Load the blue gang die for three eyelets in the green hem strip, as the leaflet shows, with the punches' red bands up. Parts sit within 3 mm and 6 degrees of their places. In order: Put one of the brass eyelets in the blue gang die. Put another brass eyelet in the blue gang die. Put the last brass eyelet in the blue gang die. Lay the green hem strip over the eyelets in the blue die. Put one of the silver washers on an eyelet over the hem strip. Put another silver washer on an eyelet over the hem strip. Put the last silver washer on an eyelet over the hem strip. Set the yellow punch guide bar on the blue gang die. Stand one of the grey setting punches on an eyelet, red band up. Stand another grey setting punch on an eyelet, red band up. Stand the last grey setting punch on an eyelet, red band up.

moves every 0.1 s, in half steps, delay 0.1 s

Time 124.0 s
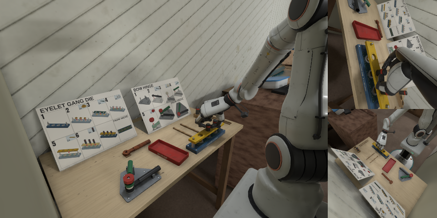C523 R560617452503594535401498513009t525545654i525587656m509564589r485561579l469559572e586486355

Rt500499500i500502500
Rt500498500i500502500
R500496498t500501500i500499500
R500482498500502500500t500495501i499504500m500500502r500499501l500499501
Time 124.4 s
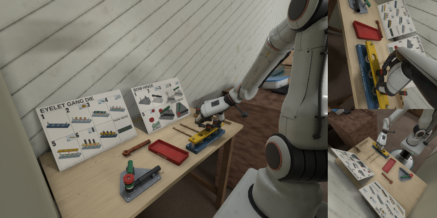C523 R560617452502594535401498512012t525543654i525590656m509564589r485561579l469559572e587486355

R500466502t499496500m500499508r500498506l501498505
R498450522i499505500m500499508r500498505
R500446546500498500500i500502500m500500509r500498509l501498508
R502464574500496500500m500500508r500500505l500499505
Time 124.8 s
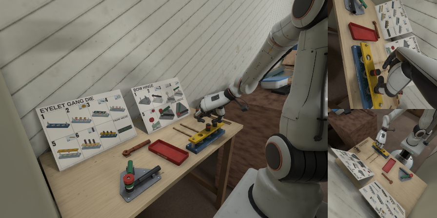C523 R560609456503594535401498513018t524539654i524594656m509563597r486559585l469557577e586485351

R500484596500496500500m500499507r500501505l500500504
R500500606500496500500r500500503l501500502
R502504606500494498500m500500502l501500502
R502504604502494498500r500499502l501500502
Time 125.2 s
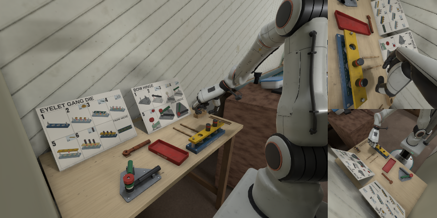C523 R560606477502594534400499509018t524539654i524594656m509562604r486558591l469556582e587489366

R502504604504496500500r500499502l501500502
R502506604504496500500
R502506606504496500500l500499501
R499506608504496500500
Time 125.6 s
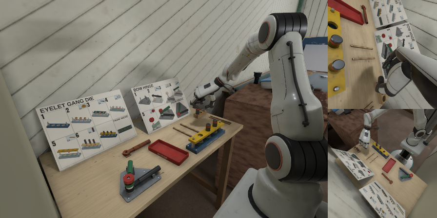C523 R561608500501594534400499505018t524539654i524595656m509562605r486557593l470556584e588499386

R500508602
R500514596504496500500
R501522584504496500500
R502528556504496500500
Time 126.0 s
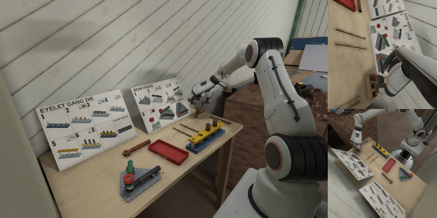C523 R561611522501594533400500502018t524539654i524595656m509562605r486557594l469555585e588515404

R500526530
R499514510
hold
hold
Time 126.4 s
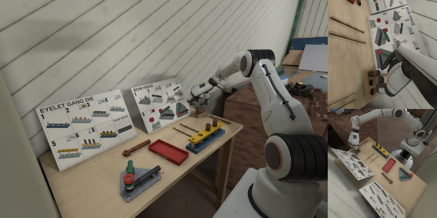C523 R561616528500594534400500501018t524539654i524595656m509562605r486557594l469555585e589525412

hold
hold
hold
R500494496
hold
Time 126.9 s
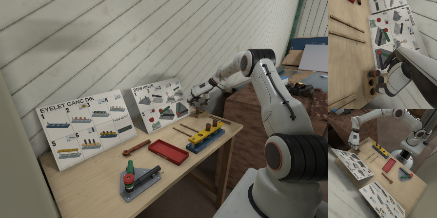C523 R561616528500594535400500501018t524539654i524595656m509562605r486557594l469555585e589524411

hold
hold
R500512498500498500500
R500524498
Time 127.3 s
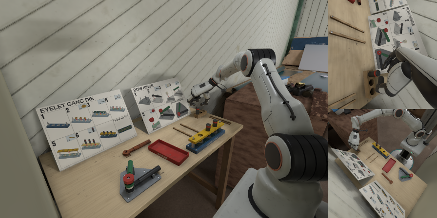C523 R561616528500594535400500501018t524539654i524595656m509562605r486557594l469555585e589524411

R500528498500498500500
R500524498
R500520498
R500520496t500503500i500497500
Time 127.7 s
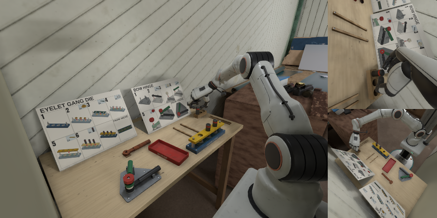C523 R561622528499594534400499500018t524539654i524595656m509562605r486557594l469555585e589527413

R500512496t501508500i501492500
R500502498502502500500t500501500i500499500
Rt500503499i500497498m500500498r500500498l501501498
Rt501506498i501494497m500499495r500500496l501501496
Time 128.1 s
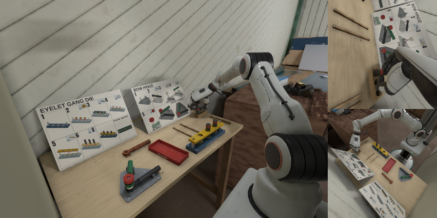C523 R561624528500594535400499500012t524543654i525591656m509562605r486557594l469555585e589528413

Rt501510496i501491496r500500496
Rt501508497i501493497m500500495r500500496l501501496
Rt501509497i501492497m500500495r500500496l501501496
Rr500501496
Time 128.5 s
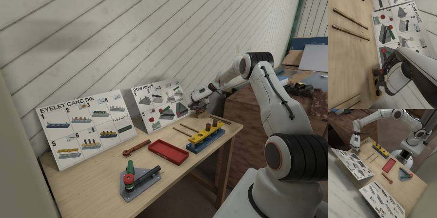C523 R561624528500594535400499500008t525546653i525588655m509562599r486557588l470557580e589527413

Rm500500496r500501496l500501497
Ri502491497m500500496r500501496l500501497
Rm500500496r500501496l500501497
Rm500501496r500501496l500501497
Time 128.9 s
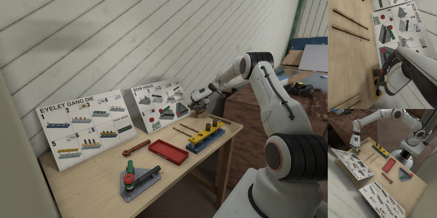C523 R561624528500594535400499500007t525546654i525588655m509562593r486558583l470558575e589527413

hold
R500488496m500502498r499502498l500501498
R500476496
R500454496
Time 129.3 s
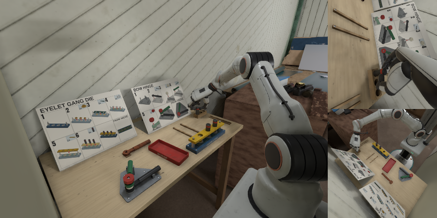C523 R561623528500594535400499500008t525546654i526588656m509563590r486560580l469559573e589527413

R500434494
R498418478
R494416455498498500500
R488436427498496500500
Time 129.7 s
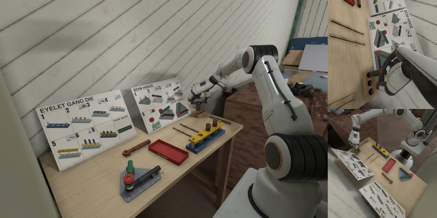C523 R560609525500593536400499500008t525546654i526588656m509564589r486560580l469560572e589521409

R484462402498496500500
R483480390498496500500
R483486390498494500500
R483492390498494502500
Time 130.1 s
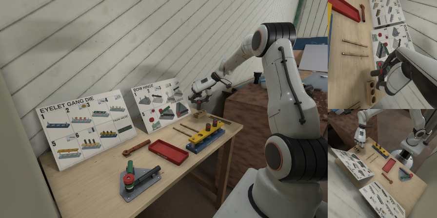C523 R557602505499593536400500498008t525546654i526588656m509564589r486560580l469560572e587504393

R483492386
R483492386496496502500
R483492388496494502500
R485494390496494500500
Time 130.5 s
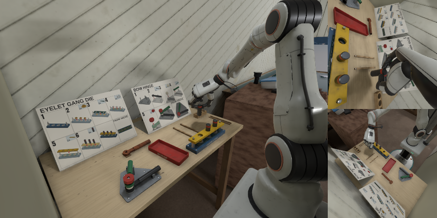C523 R553601482496593536400498494008t525546654i526588656m509564589r486560580l469560572e586493375

R485494390496494500500
R483496390
R483498390496496502500
R484506396496496502500
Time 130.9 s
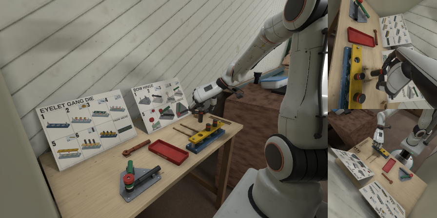C523 R550600458495593536400498491008t525546654i526588656m509564589r486560580l469560572e585486356

R485514407496496502500
R489522437496496500500
R495526465496496500500
R499518488498496502500
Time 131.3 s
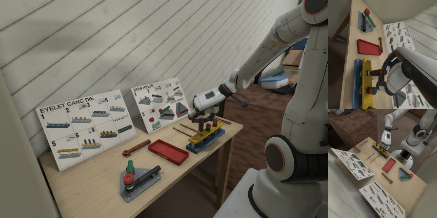C523 R547604441494593536401498489008t525546654i526588656m509564589r486560580l469560572e585484342

hold
R500498498
R500496498498500500500
hold
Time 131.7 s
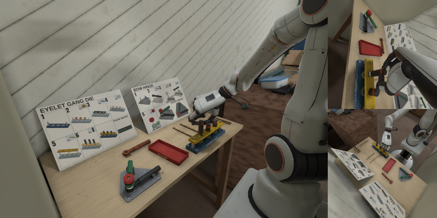C523 R547605440493593535401497488008t525546654i526588656m509564589r486560580l469560572e585484343

hold
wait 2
R500500500
hold
hold
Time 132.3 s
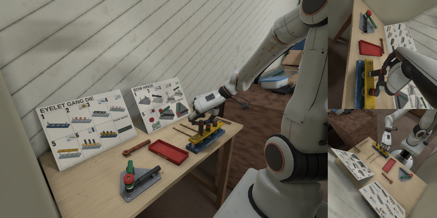C523 R547605440493594535401497488008t525546654i526588656m509564589r486560580l469560572e585484343

hold
R502508500
R502520500500500502500
R502526500
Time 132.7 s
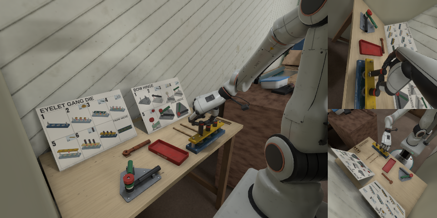C523 R547607441493594535401497487008t525546654i526588656m509564589r486560580l469560572e585484344

R500524500
R500524498
R500524498
R502524498
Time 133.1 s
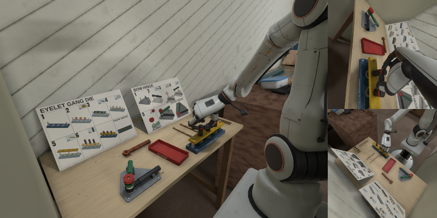C523 R547613441492594534401496487008t525546654i526588656m509564589r486560580l469560572e585485349

R500520498
R500512498
hold
hold
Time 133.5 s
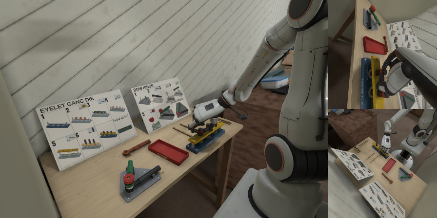C523 R547617441492594534401496488008t525546654i526588656m509564589r486560580l469560572e585485353

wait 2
R500500500t500504499i500495498
R500500500500498500500t500500499i500499500
Rt500499500i500501500
Rt500499500i500502500
Rt500498500i500502500
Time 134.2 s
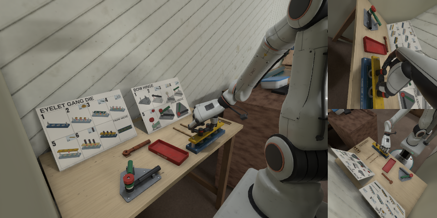C523 R547617441492594534401496487010t525545654i525589656m509564589r486560580l469560572e585485353

R500498498t500497500i500503500
R500484498t500497500
R500464498500502500500m500499505r500499502l501498503
R502438496t499493500i499506500m500499508r500499505l500498505
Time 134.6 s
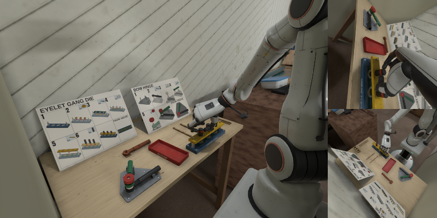C523 R547615441492594534401496487015t525542654i525592656m509564589r486560580l469560572e585485352

R505420490t497488505i497511505m500500508r501496507l501497508
R510408477t495485514i496516515m500500509r500498509
R515408463t498485520i498511517m500499507l500500504
R520418451t500491515m500499506r500501505l500500502
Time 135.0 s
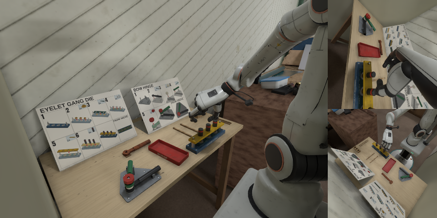C523 R549597437492593535401496488037t521527664i522607668m509563601r486557589l469556580e585484337

R520430449t501492508i500503506r500500503l500500502
R517448459t500496502l501499503
R512466473t500501500
R505484486r500500501
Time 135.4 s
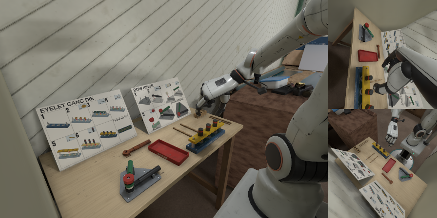C523 R553583428492593536401496488048t521518676i521612677m509562605r486557593l469556584e584486319

hold
hold
Rt499500500
hold
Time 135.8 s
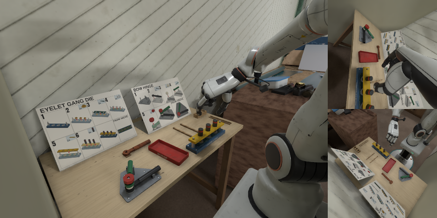C523 R553582427492593535401496488045t522521676i521612677m509562605r486557594l470556584e584486317

hold
hold
hold
hold
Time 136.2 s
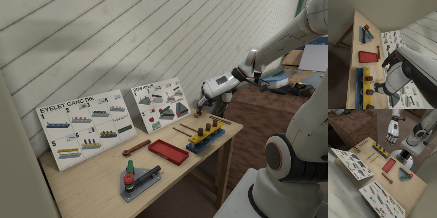C523 R553582427492594534401496488045t521520676i521612677m509562605r486557594l470556584e584486317

hold
hold
hold
hold
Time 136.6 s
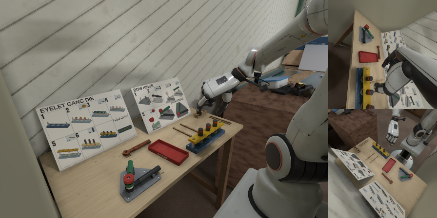C523 R553582427492594534401496488045t521520676i521612677m509562605r486557594l470556584e584486317

done
